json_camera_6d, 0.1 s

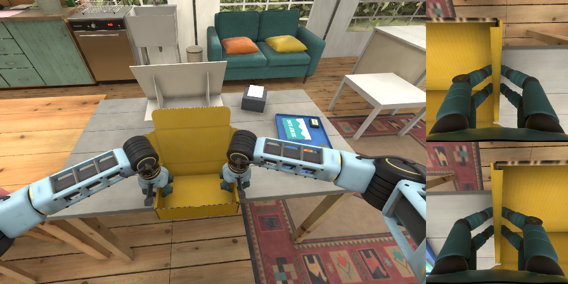R 70 144 639, -1 59 81, -100 6 -6, 3, tips 18 -9 130, 19 10 130, -19 10 131, -19 -9 130. L -176 159 626, -1 59 81, -100 5 -5, 2, tips 18 9 131, 19 -10 131, -19 -10 131, -19 9 130. Base. Head -6 46. Camera 1391, 0 -69 -72
{"right": {"position": [0.070, 0.144, 0.639], "rotation": [0.081, 0.805, -0.588, -0.997, 0.059, -0.056], "gripper": 0.003, "thumb": [0.018, -0.009, 0.130], "index": [0.019, 0.010, 0.130], "middle": [-0.019, 0.010, 0.131], "ring": [-0.019, -0.009, 0.130]}, "left": {"position": [-0.176, 0.159, 0.626], "rotation": [0.073, 0.806, -0.588, -0.997, 0.051, -0.055], "gripper": 0.002, "thumb": [0.018, 0.009, 0.131], "index": [0.019, -0.010, 0.131], "middle": [-0.019, -0.010, 0.131], "ring": [-0.019, 0.009, 0.130]}, "base": [0.000, 0.000, 0.000], "head": [-0.101, 0.800]}

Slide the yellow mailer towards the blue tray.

{"right": {"position": [0.074, 0.107, 0.631], "rotation": [0.089, 0.804, -0.588, -0.996, 0.065, -0.062], "gripper": 0.000, "thumb": [0.018, 0.017, 0.114], "index": [0.019, -0.026, 0.104], "middle": [-0.019, -0.027, 0.103], "ring": [-0.019, 0.027, 0.104]}, "left": {"position": [-0.171, 0.123, 0.617], "rotation": [0.083, 0.808, -0.583, -0.996, 0.058, -0.061], "gripper": 0.000, "thumb": [0.018, -0.018, 0.114], "index": [0.019, 0.028, 0.102], "middle": [-0.019, 0.027, 0.102], "ring": [-0.019, -0.027, 0.103]}, "base": [0.000, 0.000, 0.000], "head": [-0.100, 0.800]}
